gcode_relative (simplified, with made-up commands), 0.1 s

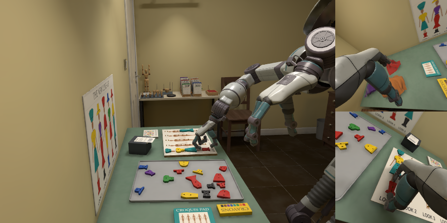R 547 -348 26, -14 9 -99, 99 -4 -15, 32, tips 24 24 134, 24 96 135, 9 56 79. L 499 416 402, 2 1 -100, -94 -35 -3, 119, tips 22 14 152, 30 -130 154, 6 -130 154. Base. Camera 783 1053 645, -1 -96 -26, -100 1 -2

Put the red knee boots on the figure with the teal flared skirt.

T1 G91 G1 X-0.1 Y0.5 Z4.6 A-1.7 B-3.4 C0.6 S31.2
T1 M100 (index) 0.2 -2.7 0.0
T1 M100 (middle) 0.0 -0.9 4.5
